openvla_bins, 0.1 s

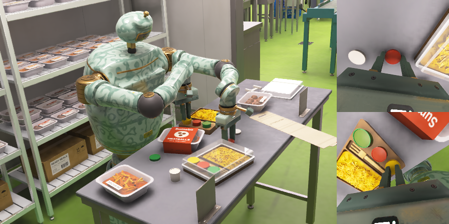R 78 20 1673, 10 92 38, -88 26 -39, 13. L 239 111 1522, 9 92 39, -64 35 -69, 42. Base. Camera 721, -9 -92 -38

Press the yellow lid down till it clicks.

128 128 128 128 128 128 30 128 128 128 128 128 128 89 128 128 128
